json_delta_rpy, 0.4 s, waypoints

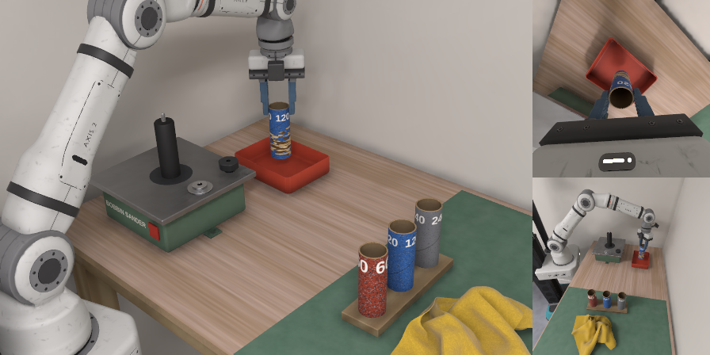R 676 -123 149, -1 0 -100, 40 -92 -1, 43. Camera -553 -755 773, 76 42 -50, 45 -89 -6

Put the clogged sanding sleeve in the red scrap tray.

{"arm": {"position": {"x": 0.4, "y": 0.9, "z": -29.4}, "rotation": {"roll": 0.1, "pitch": -0.1, "yaw": 0.3}, "grip": 0.38}}
